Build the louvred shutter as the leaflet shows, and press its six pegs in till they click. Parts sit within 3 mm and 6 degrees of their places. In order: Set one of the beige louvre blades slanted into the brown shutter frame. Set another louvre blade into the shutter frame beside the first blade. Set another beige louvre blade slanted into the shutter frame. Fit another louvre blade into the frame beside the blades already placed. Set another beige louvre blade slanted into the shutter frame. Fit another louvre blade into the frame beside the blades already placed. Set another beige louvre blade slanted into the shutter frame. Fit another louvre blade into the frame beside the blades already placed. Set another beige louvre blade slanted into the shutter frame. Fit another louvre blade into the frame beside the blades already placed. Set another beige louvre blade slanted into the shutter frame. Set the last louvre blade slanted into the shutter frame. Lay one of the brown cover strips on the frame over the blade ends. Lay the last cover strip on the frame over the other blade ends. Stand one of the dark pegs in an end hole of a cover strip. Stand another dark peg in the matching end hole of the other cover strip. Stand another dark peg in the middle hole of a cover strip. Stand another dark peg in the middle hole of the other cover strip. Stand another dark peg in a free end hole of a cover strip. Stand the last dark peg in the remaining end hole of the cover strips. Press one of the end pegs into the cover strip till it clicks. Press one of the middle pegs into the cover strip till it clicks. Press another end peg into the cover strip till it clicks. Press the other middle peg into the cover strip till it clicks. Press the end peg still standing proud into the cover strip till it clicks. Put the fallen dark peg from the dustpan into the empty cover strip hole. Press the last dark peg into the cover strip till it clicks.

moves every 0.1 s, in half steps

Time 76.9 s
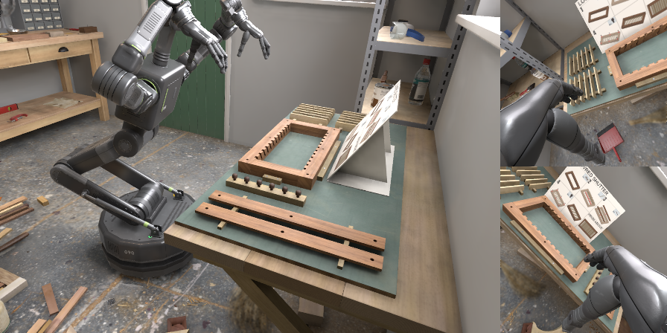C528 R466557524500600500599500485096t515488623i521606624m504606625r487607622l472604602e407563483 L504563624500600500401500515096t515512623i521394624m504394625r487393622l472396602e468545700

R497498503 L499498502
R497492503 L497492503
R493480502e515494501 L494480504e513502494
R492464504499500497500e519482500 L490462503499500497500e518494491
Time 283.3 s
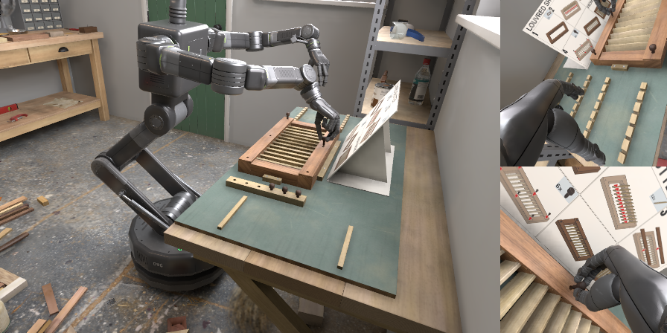C528 R570614526495599484595499469007t515534624i524555625m506558625r490543556l478542551e486556493 L578592645499600500455500589096t515512623i524394624m506394625r490460566l478461560e505560706

R498514499
R499512497500500500500
R499508497
hold
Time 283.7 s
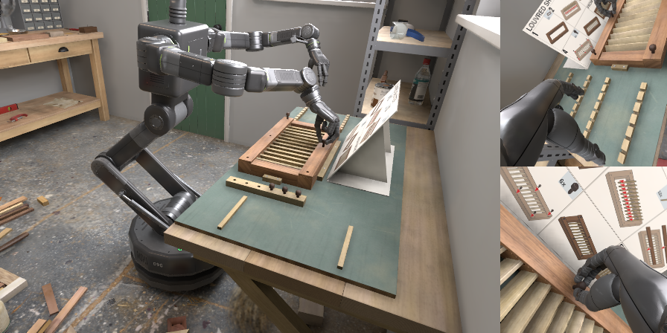C528 R571616526495599484595500469007t515534624i524555625m506558625r490543556l478542551e486557493 L578591645500600500455500589096t515512623i524394624m506394625r490460566l478461560e505560706

hold
Rt500506498i499498500m500497499
Rt500502500i500499500m500499500
R498500499t500499500i500501500m500501500
Rt500498500
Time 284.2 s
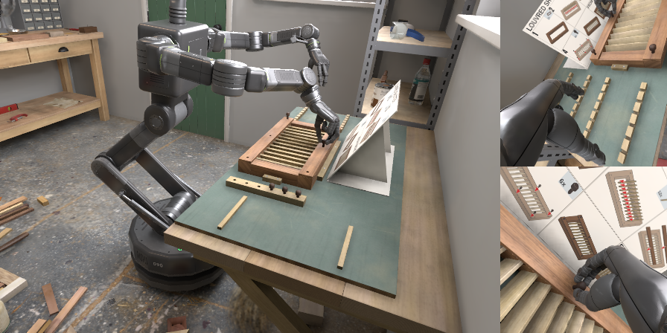C528 R571616526495599484595500469009t515533625i524556625m506559625r490543556l478542551e486557493 L578591645500600500455500589096t515512623i524394624m506394625r490460566l478461560e505560706

Rt500498500i500502500m500502500
Rt500498500i500503500m500503500
Rt500495500i500508500m500506500r500499501l500499501
Rt500492500i500511500m500508500r500498504
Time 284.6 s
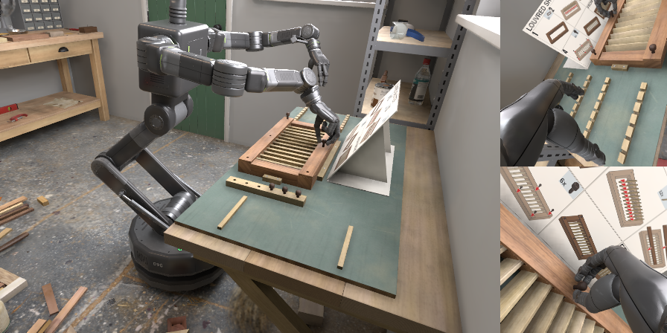C528 R571616526495599484595500469016t515530624i524560625m506563625r490542556l478541551e486558494 L578591645499600500455500589096t515512623i524394624m506394625r490460566l478461560e505560706

Rt500494500l501498505
Ri500505500r500499507l501499503
Rl501498504
Rm501501500r500500504l501499503
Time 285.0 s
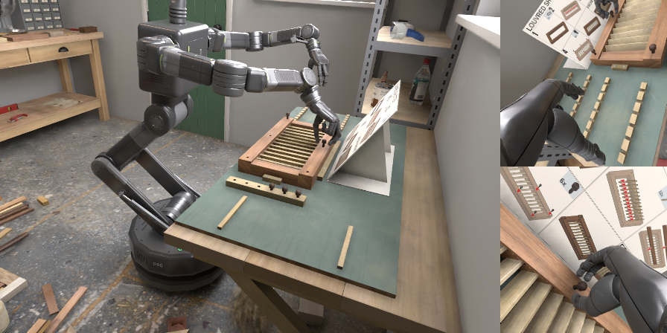C528 R571616526495599484595500469029t515525624i524568625m506569625r490540562l479540555e486558494 L578591645500600500455500589096t515512623i524394624m506394625r490460566l478461560e505560706

Rr500500502
Rr500500502l500500502
R497494497
R497474497l500500501
R494454494500502500500l500501501
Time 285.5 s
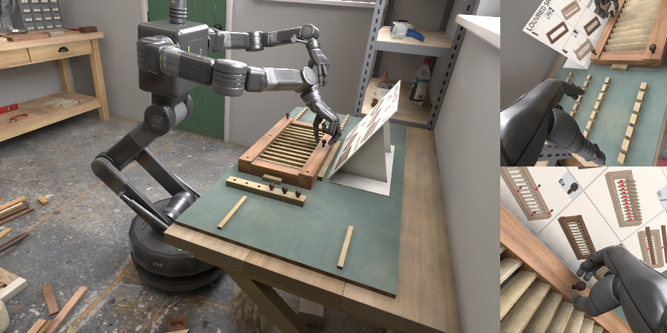C528 R571616526495599484595500469030t515524624i524569625m507570625r490540566l479538559e486557493 L578592645499600500455500589096t515512623i524394624m506394625r490460566l478461560e505560706

R477450469500512500500
R455460440500524500500
R438480417500534500500
R432496409500538500500
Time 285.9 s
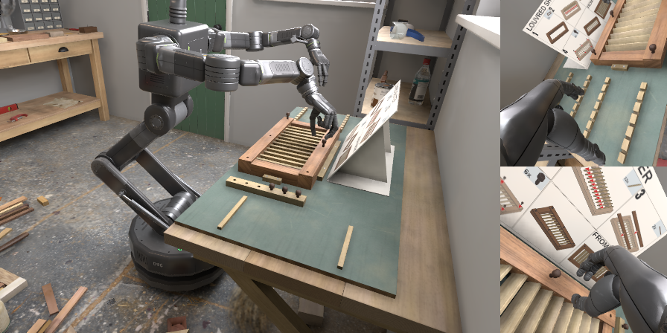C528 R563607515493599485590499455030t515524624i524569625m507570625r490540566l478539559e480552486 L578591645499600500455500589096t515512623i524394624m506394625r490460566l478461560e505560706

R430504404499540502500
R432504404499540502500
R430504404499540502500
R430504404499540502500
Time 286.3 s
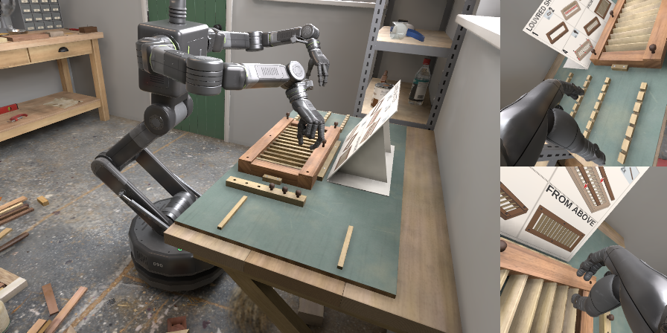C528 R550608498489599487576500435030t515524624i524569625m507570625r490540566l478539559e469553475 L578591645500600500455500589096t515512623i524394624m506394625r490460566l478461560e505560706

R430504404499540502500
R431504406500538500500
R431504406500538500500
R429506406499540502500
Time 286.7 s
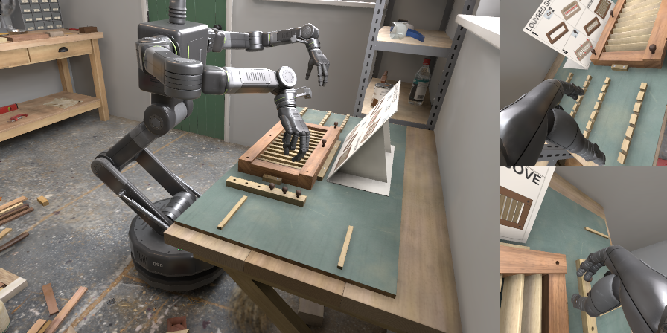C528 R534609476485599491551500414030t515524624i524569625m507570625r490540566l478539559e456553468 L578591645500600500455500589096t515512623i524394624m506394625r490460566l478461560e505560706

R432514409499538502500
R438524415499534502500
R460536446500522500500
R481542476500510500500
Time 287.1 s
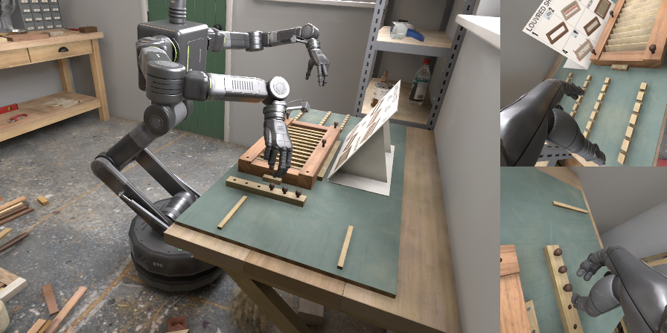C528 R522614460483598495530500405030t515524624i524569625m507570625r490540566l478539559e447555464 L578591645500600500455500589096t515512623i524394624m506394625r490460566l478461560e505560706

R495528496
hold
R499498502
hold
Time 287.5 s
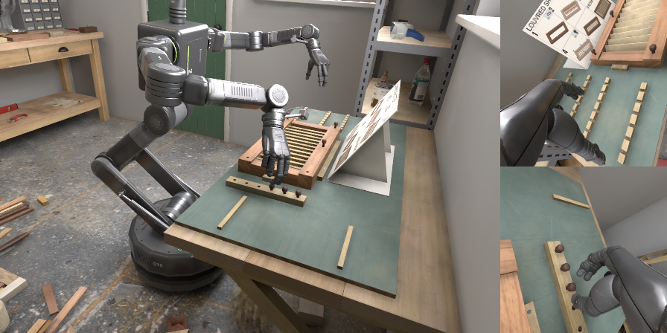C528 R522618459483598495529500404030t515524624i524569625m507570625r490540566l478539559e447557464 L578591645500600500455500589096t515512623i524394624m506394625r490460566l478461560e505560706

hold
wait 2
R501498503
hold
hold
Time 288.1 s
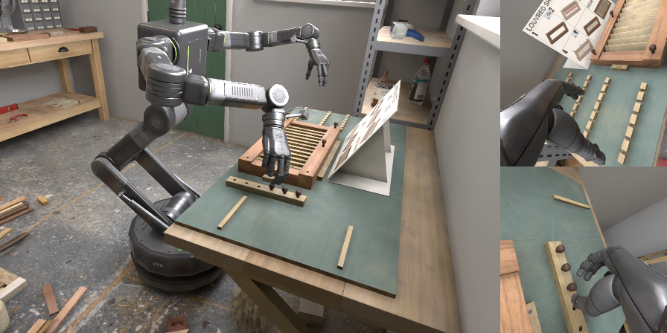C528 R522618460483598495529500404030t515524624i524569625m507570625r490540566l478539559e447557464 L578591645500600500455500589096t515512623i524394624m506394625r490460566l478461560e505560706

hold
R498510499t500503500i500497500m500497500
R496522499t500505500i500495500m500495500
R496528499t500505500m500495500
R497526501t500505500i500495500m500495500
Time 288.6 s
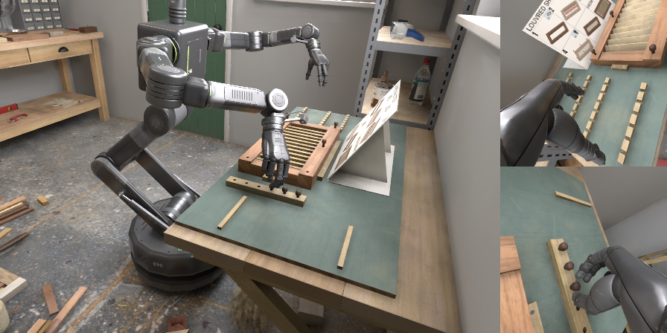C528 R522621459483598495529500404023t515528624i524565625m507566625r490540566l478539559e448558464 L578591645500600500455500589096t515512623i524394624m506394625r490460566l478461560e505560706

R497516501t500504500i500495500m500495500
Rt500504500i500495500m500495500
Rt500504500i500495500m500494500
Rt500504500i500495500m500494500
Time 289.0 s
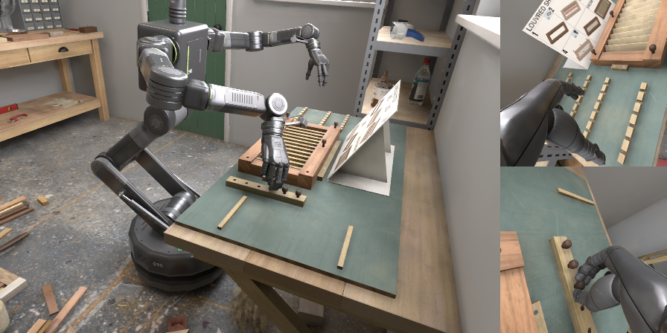C528 R522624459483598495529500404011t515533625i524559626m507559626r490540566l478539559e448559464 L578591645500600500455500589096t515512623i524394624m506394625r490460566l478461560e505560706

Rt500500499i499494500m500499500
Rt500504499i499499500m499498499
Rt501509497i499498498m499497497r500500498l501500498
Rt501508498m500497498r500500497
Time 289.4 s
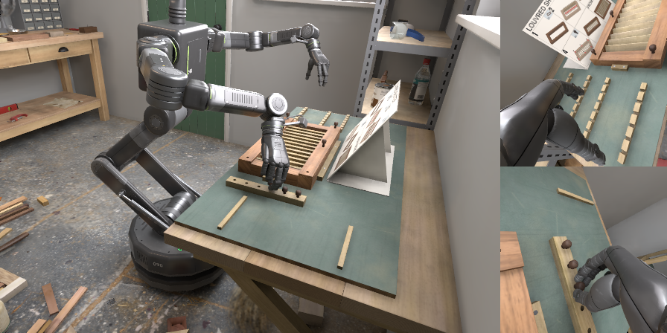C528 R522624459483598495529500404009t515533624i524557626m506558625r490540566l479539559e448559464 L578591645500600500455500589096t515512623i524394624m506394625r490460566l478461560e505560706

Ri499497499m500496499l501500497
R498494499r500500497
R498474499r500500497l500500498
R499448502t499506499m500496498r500500497l500500498
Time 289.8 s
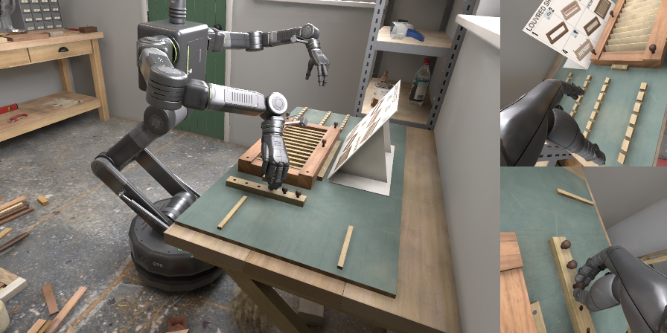C528 R521624459483598495529500404008t516534624i524557626m506558626r490540563l479539556e448558464 L578591645500600500455500589096t515512623i524394624m506394625r490460566l478461560e505560706

R500424513500498500500
R498418531500492500500
R499438563498480499500t500507498r500501498l500501499e502474501
R500470593499470497500e508484503
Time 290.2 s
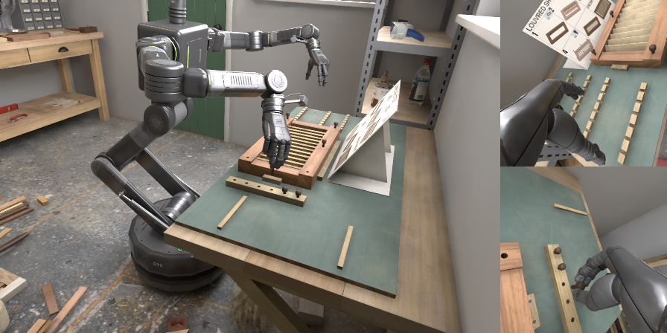C528 R522608466484598493535500406009t515534625i523557626m506558626r490540560l479540554e447553463 L578591645500600500455500589096t515512623i524394624m506394625r490460566l478461560e505560706

R501490608501466498500t500508498l500501499
R499498612501464498500r500501499l500501499
R501496613501464496500i500496498r500501499
R499498612501464496500r500501498l500500499
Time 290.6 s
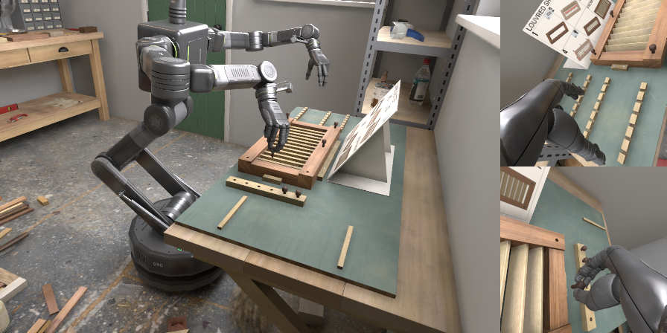C528 R522607489488599489558498418008t515534625i524557626m506558626r490542558l478541553e451553465 L578591645499600500455500589096t515512623i524394624m506394625r490460566l478461560e505560706

R499498612501464498500
R498498609499464497500
R498498609499466496500
R499498612501464496500
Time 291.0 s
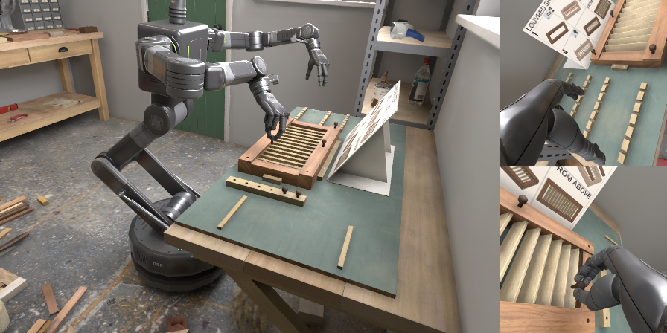C528 R523607512493599486577496436008t515534625i524556625m506558626r490542557l478541552e461553470 L578591645500600500455500589096t515512623i524394624m506394625r490460566l478461560e505560706

R500498610501464496500
R499498608501464498500
R499498608501466498500
R498500603501466496500e554496551
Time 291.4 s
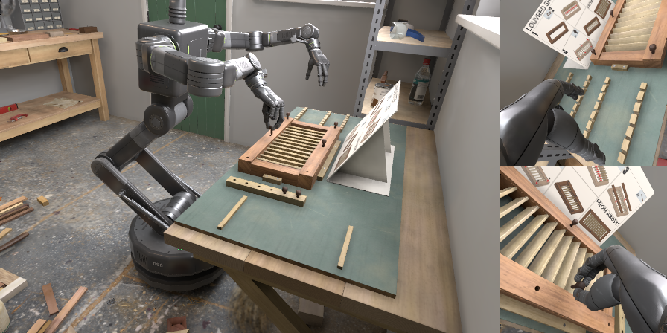C528 R523607535499599485590495457008t515534625i524556625m506558626r490542557l478541552e473554479 L578591645500600500455500589096t515512623i524394624m506394625r490460566l478461560e505560706

R497510575501476496500
R498520544501486498500i499498500m500495498
R499518516
R499506502 L497496497
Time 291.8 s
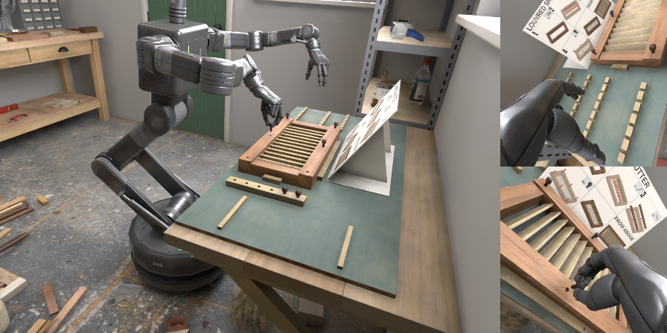C528 R524610546502599485595493469008t515534625i524557625m507558626r490542557l478541552e479555484 L578592645499600500455500589096t515512623i524394624m506394625r490460566l478461560e505560706

Rt499508497i499497499
R496498499500498500500
Rl500501499
Rt500509498
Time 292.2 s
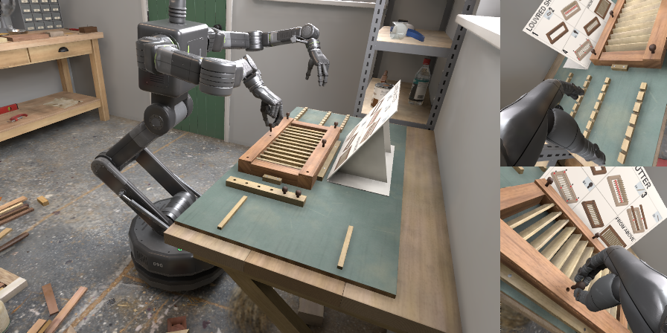C528 R523610546502599485595494470008t515534624i524557625m507558626r490542557l478541552e478555484 L578591645500600500455500589096t515512623i524394624m506394625r490460566l478461560e505560706

R499500497501500503500
R501504498502500505500
R503506497503502510500
R503508497502500513500r499501499
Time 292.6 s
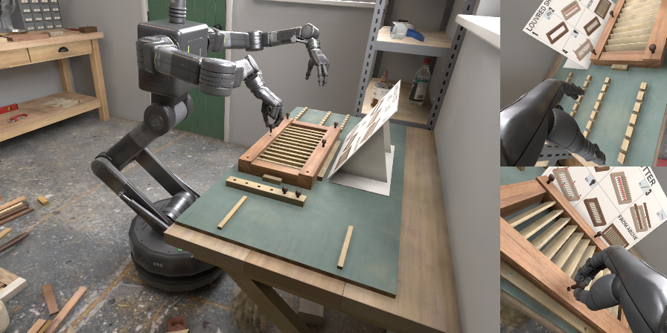C528 R524611546498599487595498469008t515534625i524557625m507558626r490542557l478542551e478555484 L578591645500600500455500589096t515512623i524394624m506394625r490460566l478461560e505560706

R503510497502500513500t500509497m499494497
R501510498503500510500
R499510497502500505500
R499510497
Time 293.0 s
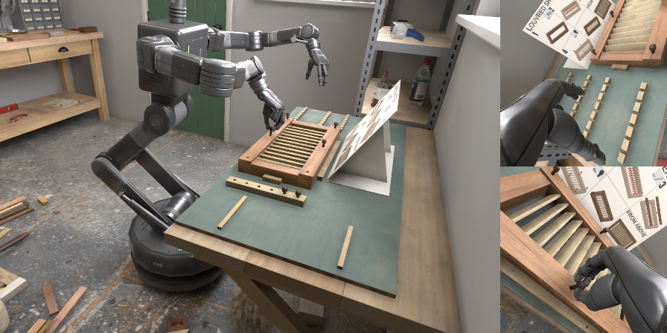C528 R524614546491599488595505469008t515535624i524557625m506558626r489543556l478542551e478556484 L578591645499600500455500589096t515512623i524394624m506394625r490460566l478461560e505560706

R498510499
R498508499
hold
R496500499
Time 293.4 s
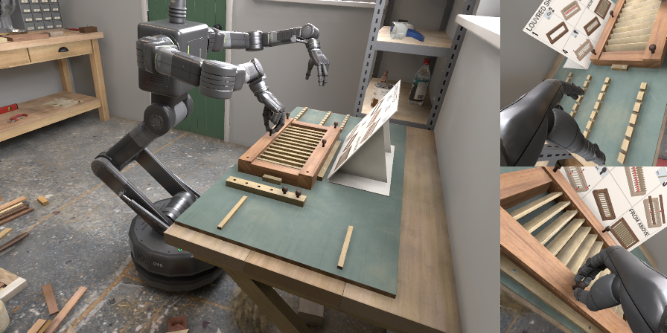C528 R524616546491599488595505469007t515535624i524557625m506558626r489543556l478542551e479557485 L578591645500600500455500589096t515512623i524394624m506394625r490460566l478461560e505560706

Rt500507498m500495498
Rt500505498i500498499r500500501
Rl501499501
Rr500499502
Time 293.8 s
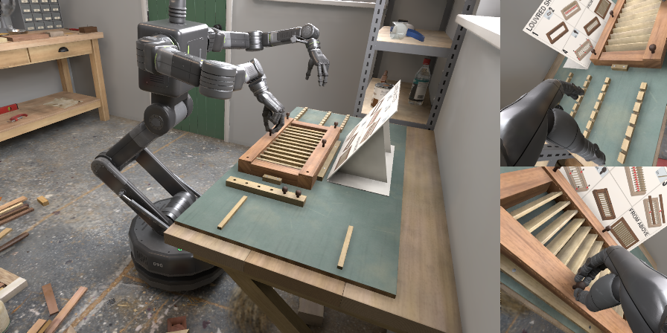C528 R524616546491599488595505469008t515534624i524556625m506558626r490543557l478542551e479557484 L578591645500600500455500589096t515512623i524394624m506394625r490460566l478461560e505560706

Rt500506499l501499501
hold
R497500497
hold
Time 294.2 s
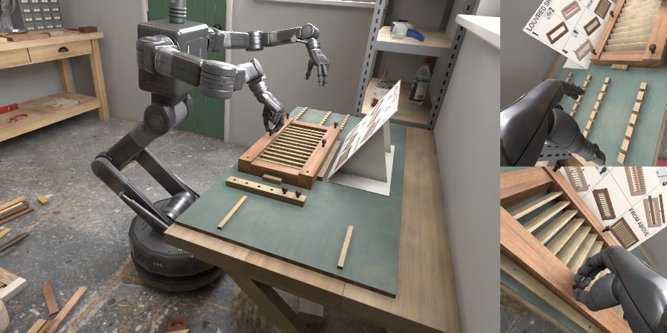C528 R524616546491599488595505469008t515534624i524556625m506558626r490542558l478541552e478557484 L578591645500600500455500589096t515512623i524394624m506394625r490460566l478461560e505560706

hold
R498498499
hold
Rt500505499i499499500m500497499
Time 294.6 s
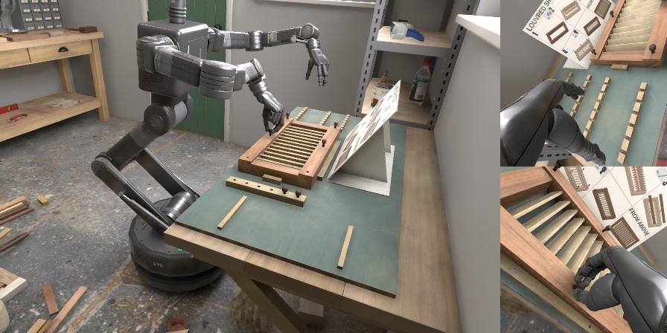C528 R524616546491599488595505469008t515534625i524556625m506558626r490542558l478541552e478557484 L578591645500600500455500589096t515512623i524394624m506394625r490460566l478461560e505560706

Rt500502500i500499500m500499500
Rt500499500i500501500m500501500
Rt500499500
Rt500498500i500502500m500502500
Rt500497500i500503500m500503500
Rt500495500i500507500m500506500r500500501l500500501
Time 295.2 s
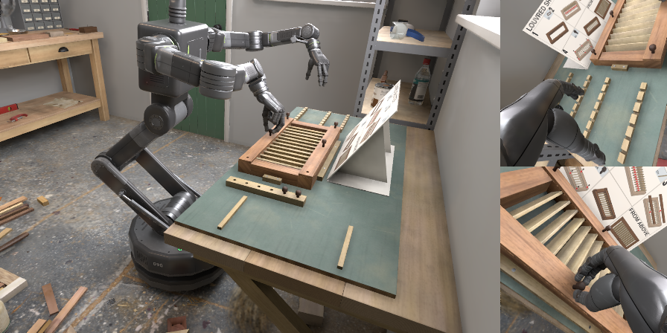C528 R524616546491599488595505469012t515532625i524558625m506560626r490542558l478541552e478557484 L578591645499600500455500589096t515512623i524394624m506394625r490460566l478461560e505560706

Rt500492499i500510500m500509499r500498503l500499504
Rr501497504
Ri500505500l500500503
Rr500500502l500500502
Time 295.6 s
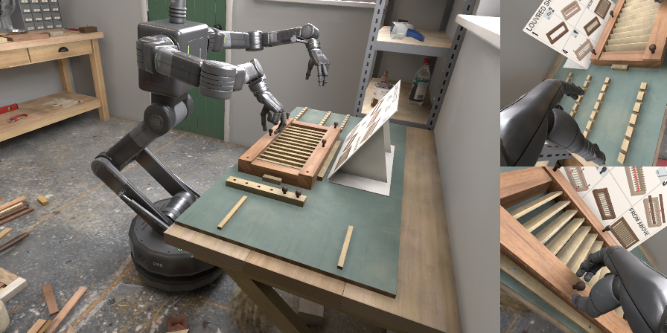C528 R524616546491599488595505469030t514524624i524568625m506569625r490539562l478540556e478557484 L578591645500600500455500589096t515512623i524394624m506394625r490460566l478461560e505560706

Rt501500500r500500502
Rl500500502
Rr500500502
R499494497r500501502l501499502
R499476497
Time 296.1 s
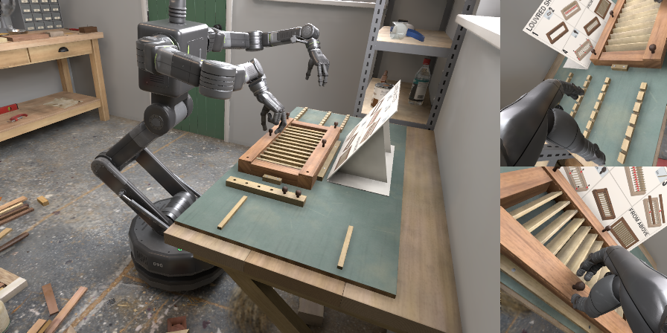C528 R524615546491599488595505469030t515524624i524569625m506570625r490540565l478539559e478557484 L578591645499600500455500589096t515512623i524394624m506394625r490460566l478461560e505560706

R498456493500502500500
R500450464500510500500
R503460431498520499500
R506478403498530499500
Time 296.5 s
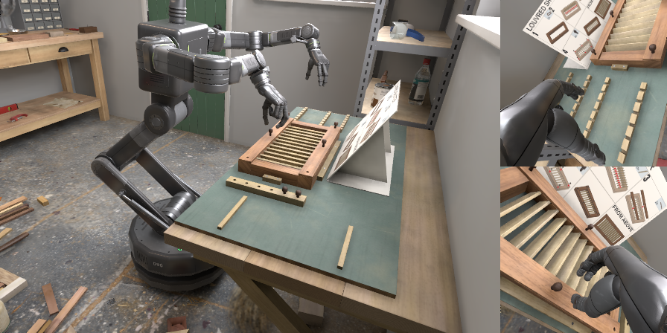C528 R525607536490599488592505460030t515524624i524569625m506570625r490540566l479539560e475552481 L578591645500600500455500589096t515512623i524394624m506394625r490460566l478461560e505560706

R506496390497534501500
R508504386497534501500
R507504388498534499500
R508504386496534499500
